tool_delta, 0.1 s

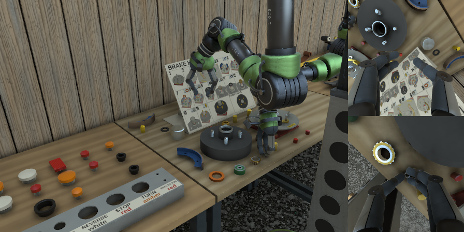R 299 599 944, 0 100 -1, -12 1 99, 3, tips 0 -11 146, 12 9 147, -12 9 147. L 87 415 1087, 0 100 0, -96 0 27, 30, tips 0 24 145, 12 -23 147, -12 -23 147. Base. Camera 618, -2 43 90, 100 5 0

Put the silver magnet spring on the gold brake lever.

R485516467500500505497t500504499i500497499m500497499 L500500500500500500501t500499500i500500500m500500500 B500500500
